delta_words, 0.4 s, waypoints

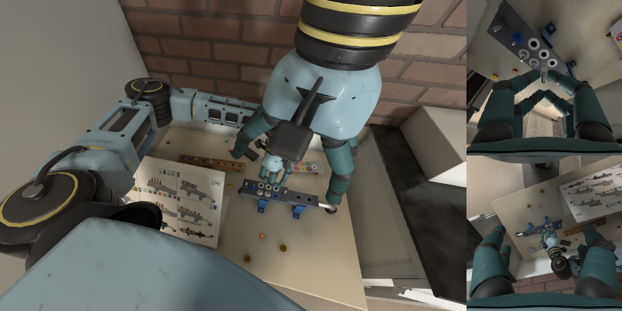R 71 181 128, 0 100 0, -86 0 50, 112, tips 19 -66 131, 19 66 131, -19 66 131, -19 -66 131. L 142 489 264, 15 96 -23, 83 0 56, 8, tips 18 11 130, 19 -13 131, -19 -6 130, -19 6 130. Base. Camera 1496, 0 80 60, 100 0 0

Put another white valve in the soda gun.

R right 0 tipaway 0 L down 23 tipaway 0 close 8t500495498i500508497m500506497r500494497 B500500500
